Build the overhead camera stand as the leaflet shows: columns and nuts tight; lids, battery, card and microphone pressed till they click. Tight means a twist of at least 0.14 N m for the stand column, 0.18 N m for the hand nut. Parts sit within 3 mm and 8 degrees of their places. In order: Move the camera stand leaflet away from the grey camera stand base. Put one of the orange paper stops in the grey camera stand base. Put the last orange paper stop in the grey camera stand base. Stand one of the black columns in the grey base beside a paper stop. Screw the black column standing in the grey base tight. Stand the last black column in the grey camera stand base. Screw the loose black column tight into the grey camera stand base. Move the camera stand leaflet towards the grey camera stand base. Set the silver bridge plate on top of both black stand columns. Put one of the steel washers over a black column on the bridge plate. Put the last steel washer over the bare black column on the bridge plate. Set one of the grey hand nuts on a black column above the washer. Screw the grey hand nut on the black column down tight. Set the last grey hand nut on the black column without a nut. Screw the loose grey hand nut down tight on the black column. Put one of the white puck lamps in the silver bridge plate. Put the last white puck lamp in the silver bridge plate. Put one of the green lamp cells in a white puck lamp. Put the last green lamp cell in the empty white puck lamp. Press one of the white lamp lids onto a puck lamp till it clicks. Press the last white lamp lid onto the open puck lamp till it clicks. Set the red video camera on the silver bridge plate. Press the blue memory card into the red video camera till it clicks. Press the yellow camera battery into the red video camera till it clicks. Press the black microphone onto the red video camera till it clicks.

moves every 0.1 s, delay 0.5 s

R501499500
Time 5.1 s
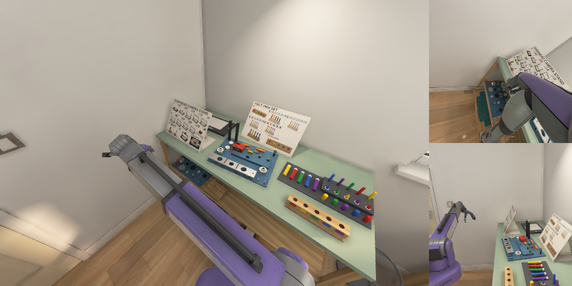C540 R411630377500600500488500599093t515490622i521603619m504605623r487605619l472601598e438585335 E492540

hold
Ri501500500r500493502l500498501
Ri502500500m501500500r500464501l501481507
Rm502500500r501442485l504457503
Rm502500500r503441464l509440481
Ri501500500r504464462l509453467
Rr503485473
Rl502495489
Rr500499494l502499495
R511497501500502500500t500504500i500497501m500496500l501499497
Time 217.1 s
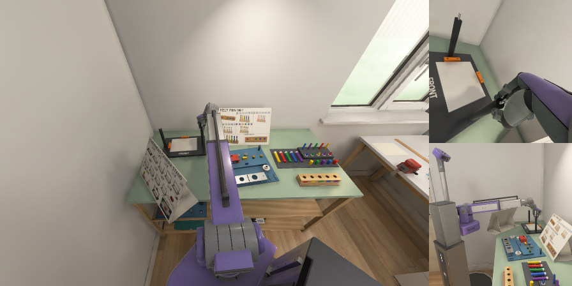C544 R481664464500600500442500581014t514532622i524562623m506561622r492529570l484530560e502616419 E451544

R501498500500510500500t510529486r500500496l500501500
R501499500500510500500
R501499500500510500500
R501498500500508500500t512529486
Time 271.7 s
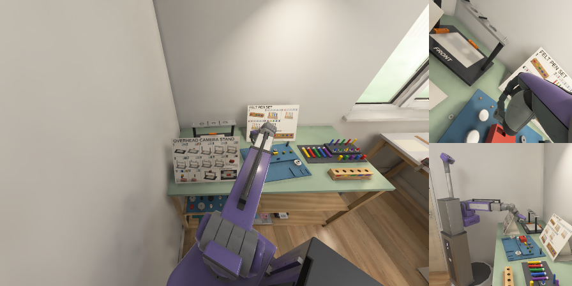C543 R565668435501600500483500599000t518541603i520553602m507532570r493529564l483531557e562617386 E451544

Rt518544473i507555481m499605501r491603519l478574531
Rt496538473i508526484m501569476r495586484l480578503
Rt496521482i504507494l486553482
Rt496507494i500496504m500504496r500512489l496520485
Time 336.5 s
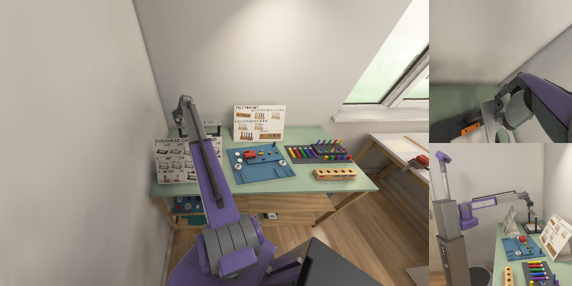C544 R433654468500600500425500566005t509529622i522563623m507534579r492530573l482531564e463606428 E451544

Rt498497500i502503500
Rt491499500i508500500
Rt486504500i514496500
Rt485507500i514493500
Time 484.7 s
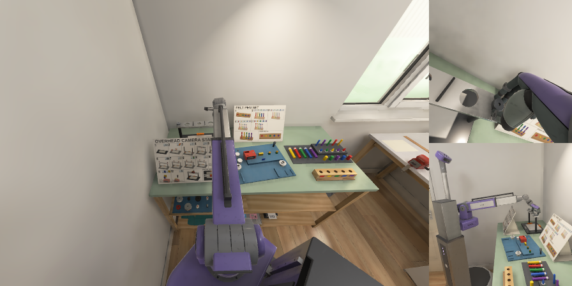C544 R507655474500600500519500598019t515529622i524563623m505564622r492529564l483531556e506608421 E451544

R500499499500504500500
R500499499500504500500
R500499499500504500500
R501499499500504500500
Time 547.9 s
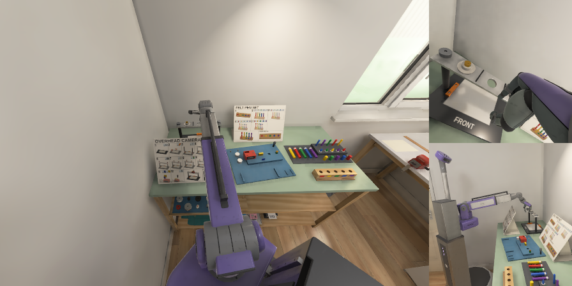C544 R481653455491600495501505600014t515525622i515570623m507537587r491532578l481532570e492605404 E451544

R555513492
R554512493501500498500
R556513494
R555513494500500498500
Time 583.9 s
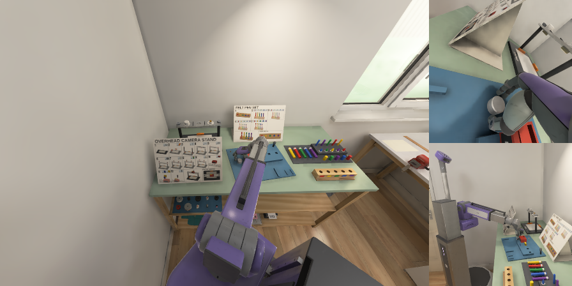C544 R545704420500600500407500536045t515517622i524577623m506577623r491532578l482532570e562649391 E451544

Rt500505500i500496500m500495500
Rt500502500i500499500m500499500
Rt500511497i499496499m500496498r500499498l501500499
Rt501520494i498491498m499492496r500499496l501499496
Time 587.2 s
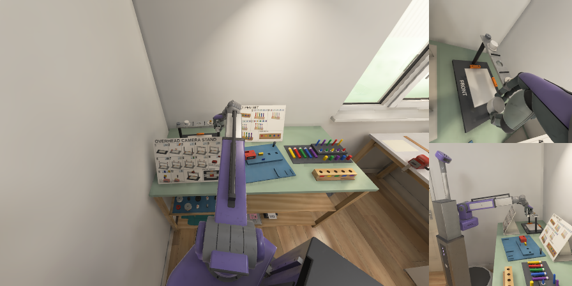C544 R504654454500600499432501574028t515524622i525567623m506567623r492529565l483531556e523606411 E451544

R497516504501505500500
R500512499
hold
hold
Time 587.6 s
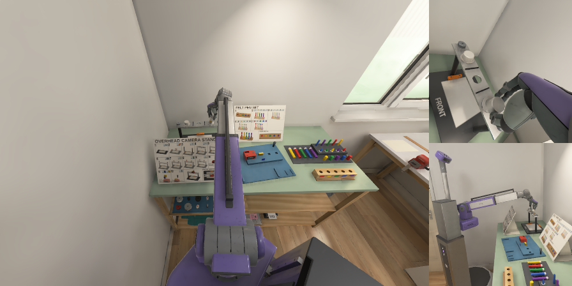C544 R494642469500600499445501583028t515524622i525567623m506567623r492529565l483531556e512596424 E451544

R501499499
hold
hold
hold
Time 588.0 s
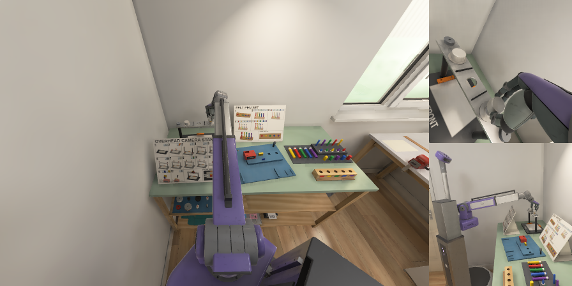C544 R491648473500600500452500588028t515524622i525567623m506567623r492529565l483531556e508601426 E451544

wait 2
Rt504524492i497487497r500500498l501500504
hold
Rt503524492
Rl501499503
Rt501524492
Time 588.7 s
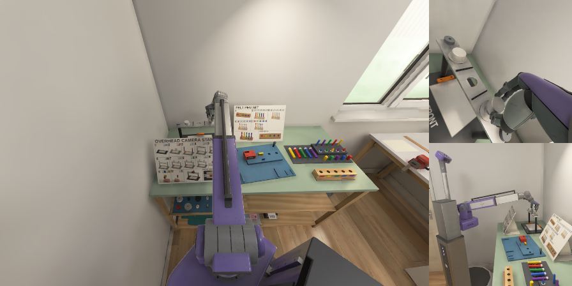C544 R492648473500600500452500588028t515524622i525567623m506567623r492529565l483531556e508601425 E451544

Ri498486496
hold
hold
hold
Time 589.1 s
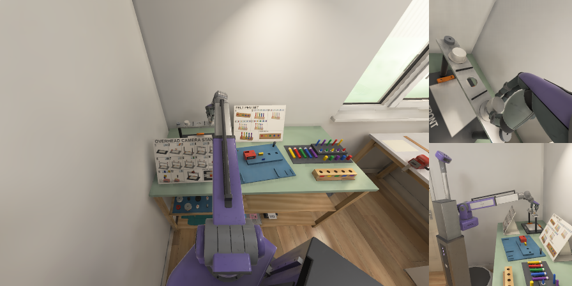C544 R492648473500600500452500588028t517524622i523568623m506566623r492528565l483531558e508601425 E451544

R501500499
R501502498
R501504498
R501504499
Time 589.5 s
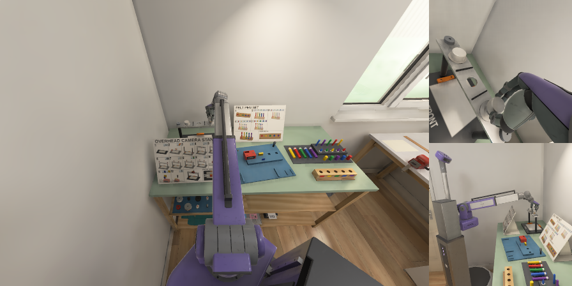C544 R492648473500600500452500588028t516523622i523567623m506566623r492528566l483530559e508601425 E451544

R501504499
R500504499
R500504499
R500503499
R500503499
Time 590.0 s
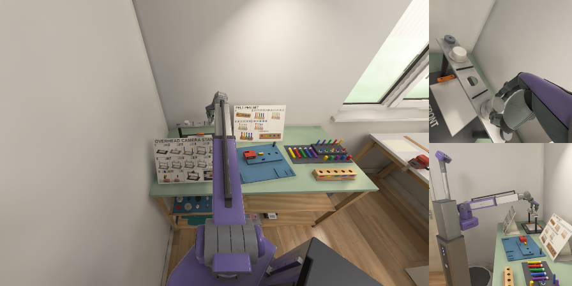C544 R492649473500600500452500588028t516523622i523567623m506566623r492528566l483530559e508602425 E451544

R500503499
R500502499
hold
hold
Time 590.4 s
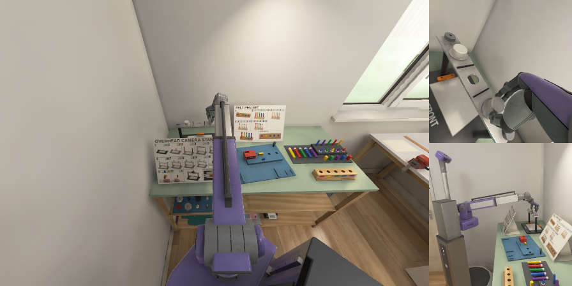C544 R492651473500600500452500588028t516523622i523567623m506566623r492528566l483530559e508604425 E451544

R500500499t499506499i501500500m500498499r499503512l499502512
R500501499t500517496i500494499m500493498r499502509l500502509
R500503499t502527491i499488497m500487495r499501502l500501503
R500504499t503531489i498485497m499484494r500499496l502500496
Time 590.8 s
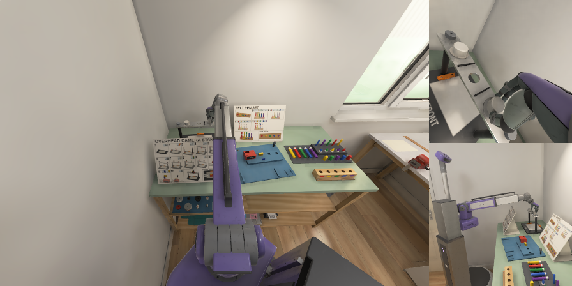C544 R492653473500600500452500588028t516523622i523567623m506566623r492528566l483530559e509605425 E451544

R500505499i498485496
R500507499r500499496l501500496
R500508500r500499496l501500496
R500508500
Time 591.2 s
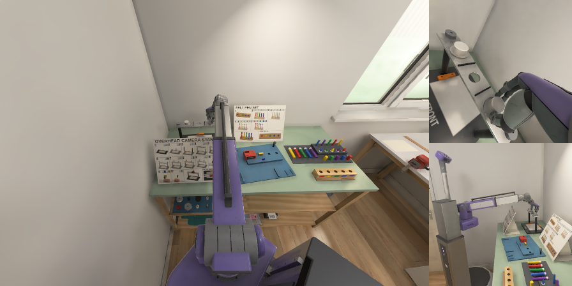C544 R492653473500600500452500588029t516524622i524568623m506568623r492530575l482531567e509605425 E451544

Rr500499496l500500497
R500505500
R500502500r500500496l500500498
R500500500
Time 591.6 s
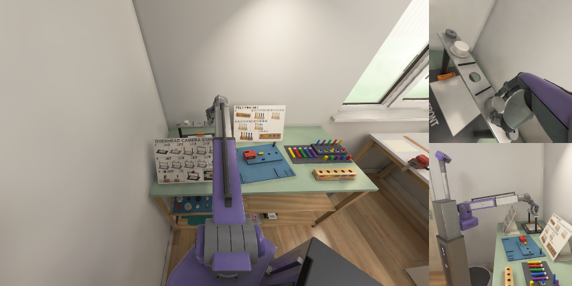C544 R492654473500600501452500588028t515525622i524568623m505567623r492529570l483531561e509606425 E451544

R500499500
hold
Rt504530488r500501498
hold
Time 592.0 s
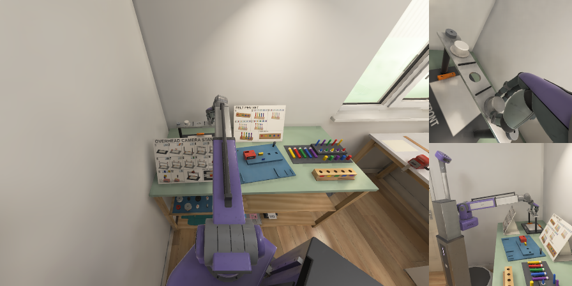C544 R492654473500600500452500588028t515525622i524568623m505567623r492528566l483531558e508606426 E451544

hold
hold
Rt502520494i498490498m500490496
Rt500505499i500498500m500498499r500500499
Rt500499500i500501500m500501500r500499500
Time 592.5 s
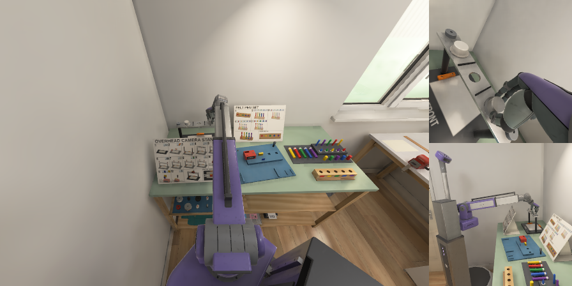C544 R492653473500600500452500588028t516524622i524568623m505567623r492528565l483531557e508606425 E451544

R500500499r500500501
Rt500499500m500501500r500501500
Ri500501500r500500499
Rt500497500i500503500m500503500r500500499
Rt499493500i500509500m500509500r499500503l500500505
Rt499493500i500509500m500510500
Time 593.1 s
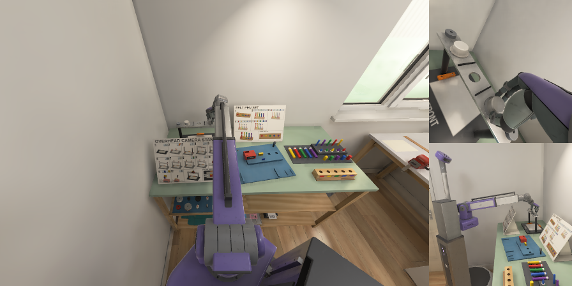C544 R492654473500600500452500588032t516523622i524570623m505568623r492528564l483531556e509606425 E451544

Rt499496500m501507500r499501509l500501509
Ri500502500l500501505
Rr500502506
R500494499r500501503l500501502
R501481498500501500500r500501503l500501506
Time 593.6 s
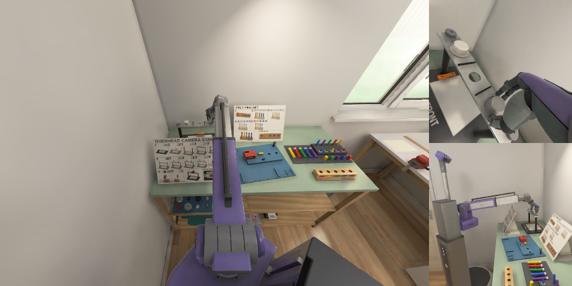C544 R492654473500600500452500588043t516518622i524576623m505575623r492529567l483531559e509606425 E451544

R502473498
R501480498i499500500l500501502
R500492499l500500502
hold
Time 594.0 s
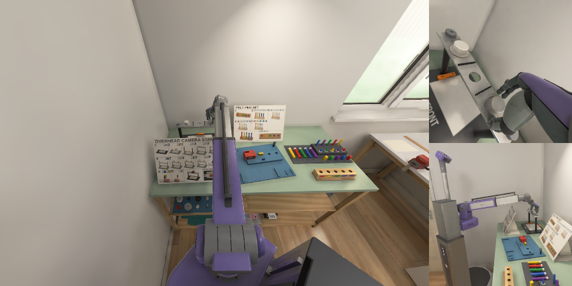C544 R492654473500600500452500588050t515515622i524580623m506579623r492531575l482531565e509606425 E451544

hold
R507488495500502500500m500501500
R517479489500504500500t500496500i500504500m500505500
R531487480500506500500t500492500i500508500m500508500
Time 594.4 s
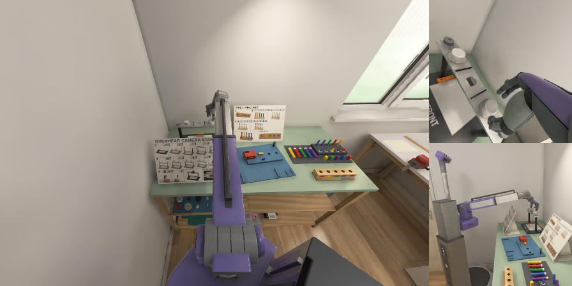C544 R492646472500600500452500588050t515515622i524580623m506579623r492531578l482532569e509600425 E451544

R541503474500506500500t500490500i500508500m500510500
R546515472500506500500i500507500
R546521472500505500500
R545524472500505500500
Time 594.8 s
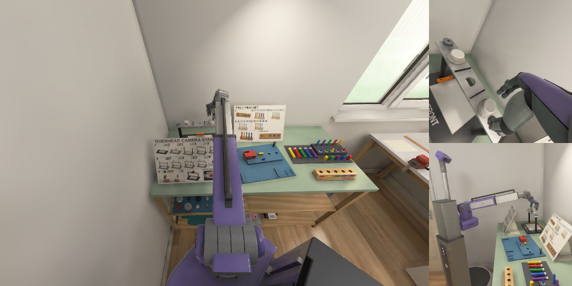C544 R494643471500600500454500589050t515515622i523580623m506580623r492531578l482532570e509598424 E451544

R544525472500505500500
R544524473500505500500
R544525473499505499500
R545525472499504499500
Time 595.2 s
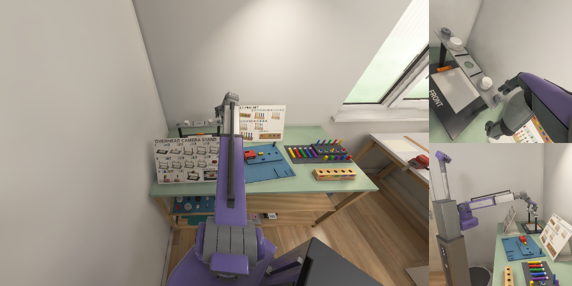C544 R511645461500600500462500592070t515505622i523590623m506590623r492531578l482532571e520598414 E451544

R544525472499504499500
R543525473500505500500
R544526472500505500500
R543527473500505499500
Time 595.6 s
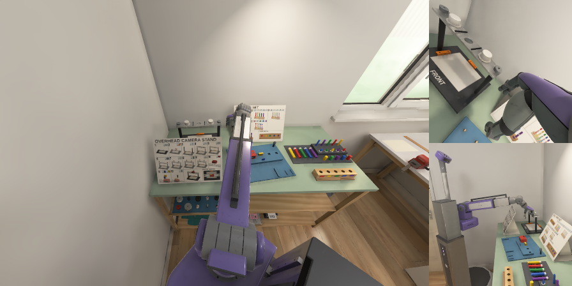C544 R529656450499600501468499595072t515504622i523591623m506591623r492531578l482532571e534607402 E451544

R540529475499505499500
R531533481499505499500
R521535487500504499500
R510531493500503499500
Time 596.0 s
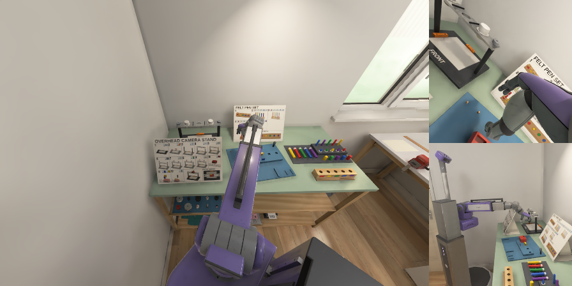C544 R547666439499600501474499597072t515504622i523591623m506591623r492531578l482532571e548616391 E451544

R503523497
R499513499
hold
hold
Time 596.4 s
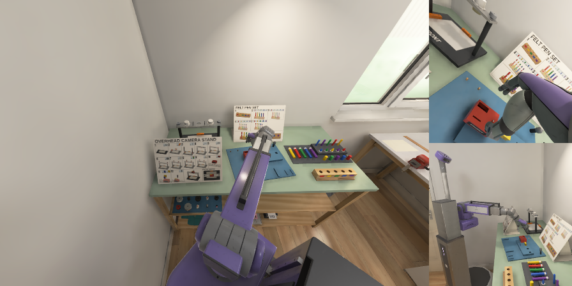C544 R562679430499600500481500598072t515504622i523591623m506591623r492531578l482532571e559626381 E451544

hold
R500499500
hold
hold
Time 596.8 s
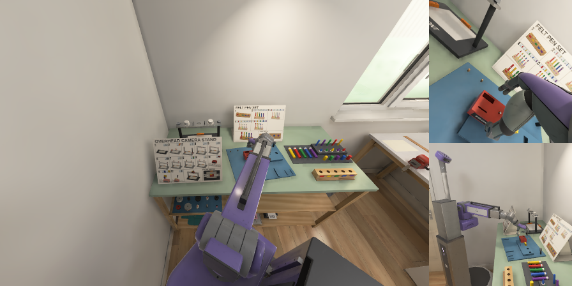C544 R564688429500600500483500599072t515504622i523591623m506591623r492531578l482532571e561635380 E451544

R499499500
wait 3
R500506500500501500500
R500512500
R499516500
R499515499
R499513499
R500510500
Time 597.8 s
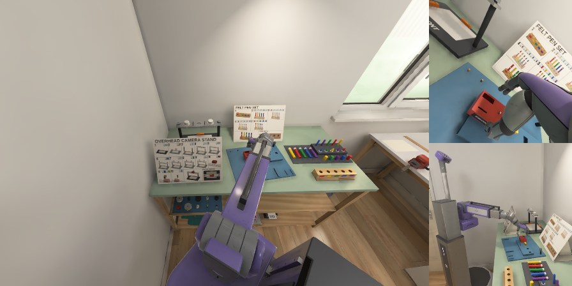C544 R564688429500600500483500599072t515504622i523591623m506591623r492531578l482532571e561635380 E451544

R499506500
hold
hold
hold
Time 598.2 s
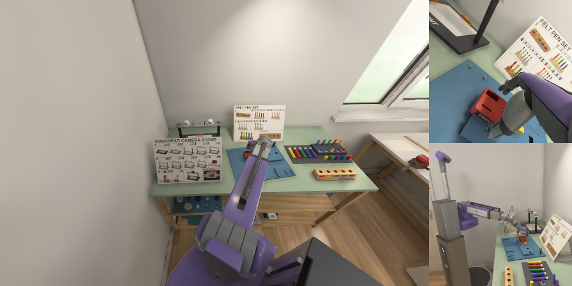C544 R564693429500600500484500599072t515504622i523591623m506591623r492531578l482532571e560639380 E451544

Rt500504500i500497501m500497500
Rt500506500i500495501m500495500
hold
Rm500495500
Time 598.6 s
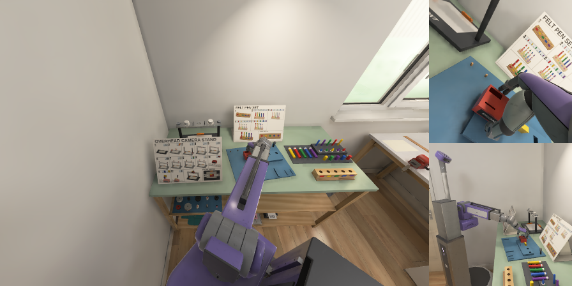C544 R563697429500600500484500599072t515504622i523591623m506591623r492531578l482532571e560642380 E451544

Rm500495500
Rt500501500m500495500
Rt500502500i500504500m500495500
Rt500503500m500495500
Rt500503500m500500499
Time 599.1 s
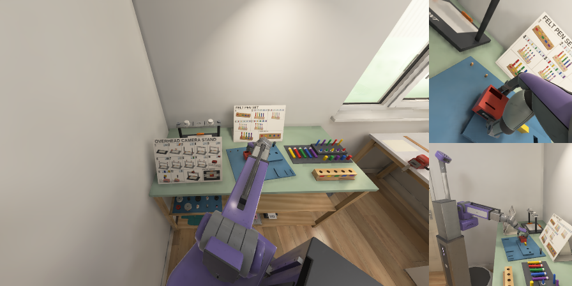C544 R564696429500600500484500599062t515510622i523586623m506586623r492531578l482532571e560642380 E451544

Rt500504499i500499500m500497499l500501500
Rt500514498i500493501m500491498r500499496l501500498
Rt501524495i499488501m500485497l502499496
R500499500t501525494i499489500m499484496r500499496
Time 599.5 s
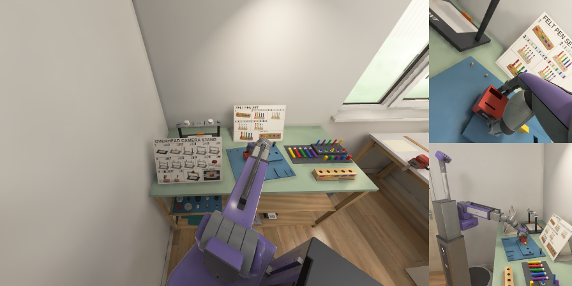C544 R564696429500600500484500599058t515511622i523588623m506581623r492531578l482532571e560642380 E451544

Rt501525494i499491500m499482496r500499496l502499496
Ri500492500r500499496l501499496
Rr500499496l501499496
Rr500499496l501499496
R499497500r500499496l501500497
